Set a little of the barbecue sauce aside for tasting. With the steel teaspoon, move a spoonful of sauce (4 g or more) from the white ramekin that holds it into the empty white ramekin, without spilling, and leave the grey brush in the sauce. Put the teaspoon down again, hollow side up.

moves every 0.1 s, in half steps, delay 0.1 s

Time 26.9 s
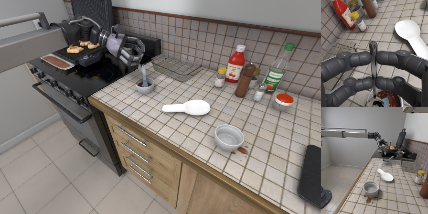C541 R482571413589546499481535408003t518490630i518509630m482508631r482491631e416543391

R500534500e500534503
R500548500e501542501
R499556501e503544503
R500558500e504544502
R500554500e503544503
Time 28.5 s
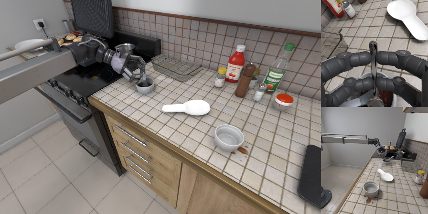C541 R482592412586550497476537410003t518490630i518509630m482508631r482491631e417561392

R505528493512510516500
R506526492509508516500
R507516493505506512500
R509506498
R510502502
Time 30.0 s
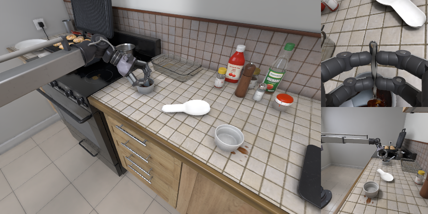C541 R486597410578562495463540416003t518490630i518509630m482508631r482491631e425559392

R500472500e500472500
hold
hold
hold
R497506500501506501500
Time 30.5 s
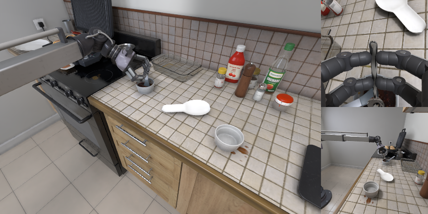C541 R485592410578562495463540416003t518490630i518509630m482508631r482491631e425554392

R496512498501512507500
R493520498504518513500
R492524497505524517500
R492526494503526519500
R493526493505526520500
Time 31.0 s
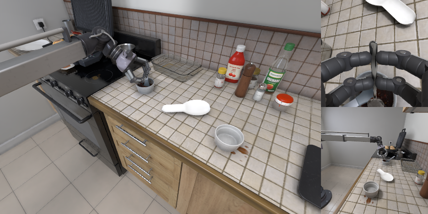C541 R484596410572568487449539423003t518490630i518509630m482508631r482491631e428554396

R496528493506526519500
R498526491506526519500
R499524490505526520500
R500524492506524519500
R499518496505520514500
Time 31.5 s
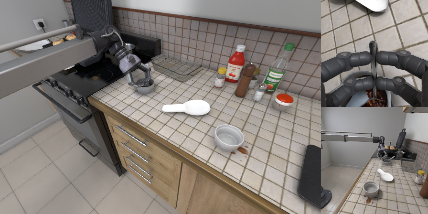C541 R482604407552582474424530442003t518490630i518509630m482508631r482491631e439554401

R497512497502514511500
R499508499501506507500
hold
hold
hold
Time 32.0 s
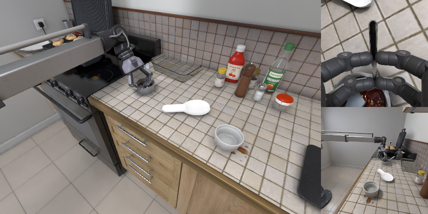C541 R482606406543586472417525450001t518491629i518509630m482508631r482492630e442554402

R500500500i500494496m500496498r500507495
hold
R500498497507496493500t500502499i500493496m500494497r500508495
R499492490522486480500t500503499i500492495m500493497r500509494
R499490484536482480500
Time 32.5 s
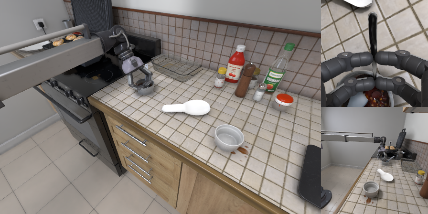C541 R482606406547585477420531449001t518491629i518509630m482508631r482492630e438554396

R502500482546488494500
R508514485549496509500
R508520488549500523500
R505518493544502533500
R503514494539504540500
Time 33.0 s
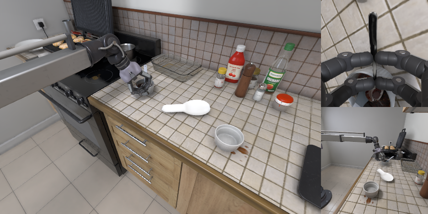C541 R483608403547588513422547459001t518491629i518509630m482507631r482492630e440554375

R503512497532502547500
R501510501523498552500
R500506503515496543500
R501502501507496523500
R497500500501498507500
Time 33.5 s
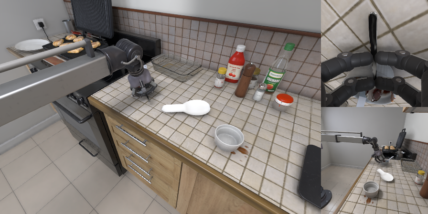C541 R482611404510593536407521470001t518491629i518509630m482507631r482492630e460554362

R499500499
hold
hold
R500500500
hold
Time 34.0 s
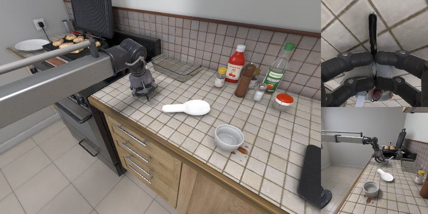C541 R482611404506593537407519470001t518491629i518509630m482507631r482492630e462554362

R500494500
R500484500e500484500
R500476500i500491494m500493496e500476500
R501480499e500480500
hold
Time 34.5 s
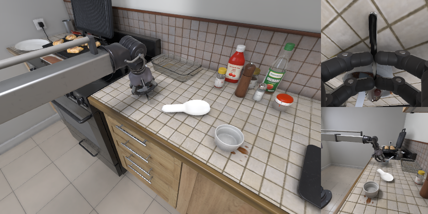C541 R482607404506593537407519469001t518491629i518509630m482507631r482492630e462550362

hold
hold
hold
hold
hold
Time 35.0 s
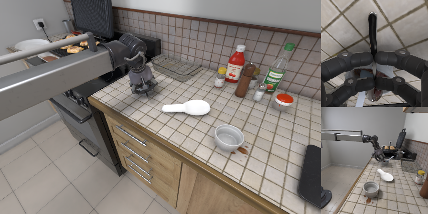C541 R482607404506593537407519469001t518491629i518509630m482507631r482492630e462550362

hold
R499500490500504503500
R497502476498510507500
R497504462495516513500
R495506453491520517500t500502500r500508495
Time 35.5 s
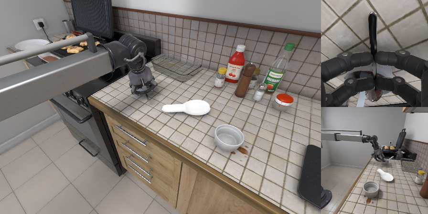C541 R482607401506593536405516473001t518491629i518509630m482507631r482492630e462550360

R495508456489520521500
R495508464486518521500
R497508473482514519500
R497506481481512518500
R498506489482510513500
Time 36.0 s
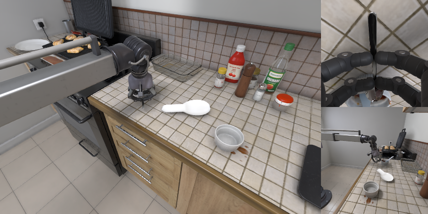C541 R480609390494597525401497489001t518491629i518508630m482507631r482492630e467550356

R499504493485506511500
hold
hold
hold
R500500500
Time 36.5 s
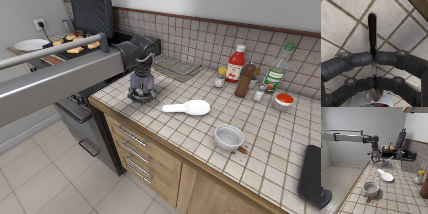C541 R479610388487598516401488494001t518491629i518508630m482507631r482492630e470550360

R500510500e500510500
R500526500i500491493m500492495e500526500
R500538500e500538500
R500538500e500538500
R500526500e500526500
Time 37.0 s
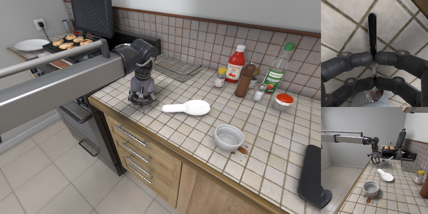C541 R479615388488598516401488494001t518491629i518508630m482507631r482492630e470554360

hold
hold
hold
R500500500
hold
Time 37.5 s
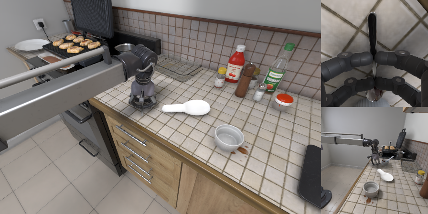C541 R479618388488598516401488494001t518491630i518508630m482507631r482492630e470558360

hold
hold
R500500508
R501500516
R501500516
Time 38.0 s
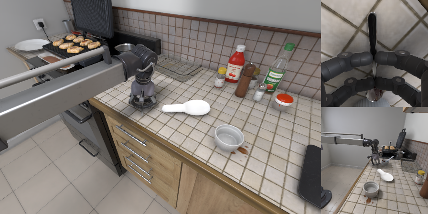C541 R479618389488598516401488494001t518491629i518508630m482507631r482492630e470558360

R501500513
R501500513
R499500511
R499500511
R500500508t500502500i500490492
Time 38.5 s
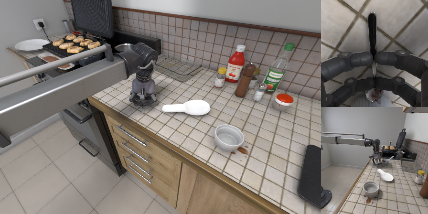C541 R480618393488598516401488494001t518491630i518508630m482507631r482492630e471558365

R500500508
R500500508
R500500503
R500500494
R501500489
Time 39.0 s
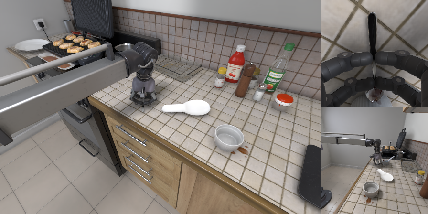C541 R480618394488598516401488494001t518491630i518508630m482507631r482492630e471558365

R499500487
R499500487
R499500490
hold
hold
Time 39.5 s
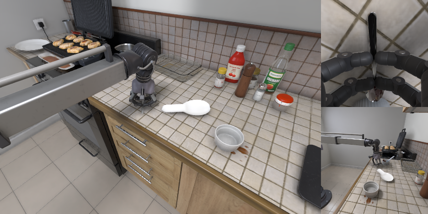C541 R479618391488598516401488494001t518491630i518508630m482507631r482492630e470558363

hold
hold
R501502499
R500506500
R500508500
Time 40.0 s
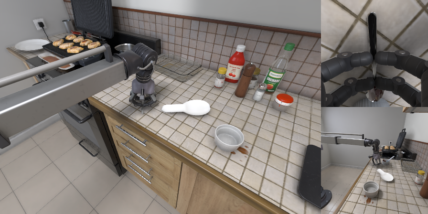C541 R480618391488598516401488494001t518491630i518508630m482507631r482492630e470558363

R500508500
R500506500
R500508500
R500508500
R500500500t500501501i500492493m500493496r500506497
